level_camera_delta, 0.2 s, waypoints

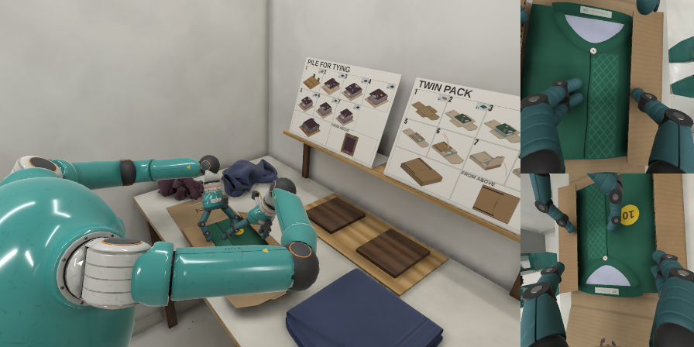R -54 674 863, -48 84 25, 80 31 51, 126, tips 0 -72 146, 12 71 147, -12 74 147. L -140 709 912, 16 87 -47, -84 -13 -52, 70, tips 0 44 144, 12 -43 146, -12 -43 145. Base. Camera 757, 0 47 89, 100 1 0

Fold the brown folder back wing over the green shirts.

R496503497499500501500t500498500i500502500m500499501 L499506500500500501504t500500500i500500500m500493501 B500500500
